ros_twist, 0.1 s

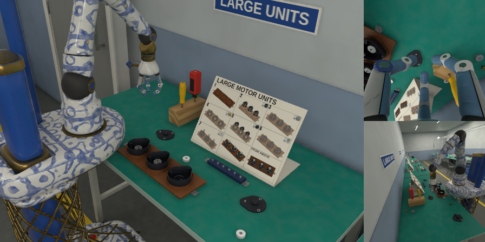R 414 57 181, -1 0 -100, 100 -2 -1, 32, tips 0 -24 146, 21 12 146, -21 12 147. Base. Camera -455 -1053 871, 59 62 -51, 72 -69 1

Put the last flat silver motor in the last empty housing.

twist: {linear: {x: 0.000, y: 0.000, z: 0.000}, angular: {x: 0.00, y: 0.00, z: 0.00}}
gripper: {position: 0.032}
thumb: {thumb_x: 0.000, thumb_y: 0.000, thumb_z: 0.000}
index: {index_x: 0.000, index_y: 0.000, index_z: 0.000}
middle: {middle_x: 0.000, middle_y: 0.000, middle_z: 0.000}
cmd_vel: {linear: {x: 0.168, y: 0.039}, angular: {z: 0.01}}
